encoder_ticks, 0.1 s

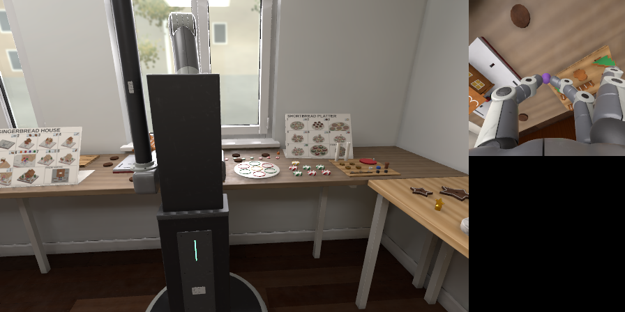R joints -12 19 -3 116 -14 51 124, 529 69 157, 2 -2 -100, -62 -79 0, 12, tips 0 -20 177, 30 112 167, 0 16 179, -30 111 167. Torso joints 765. Base. Camera -809 -78 505, 94 -8 -32, -9 -100 -1
1916,2262,2017,3370,1887,2628,3461,12,0,-20,177,30,112,167,0,16,179,-30,111,167,765,0,0,2048

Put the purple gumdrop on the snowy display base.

1859,2273,2033,3368,1881,2612,3511,0,0,-16,175,30,116,164,0,10,177,-30,111,168,765,0,0,2048
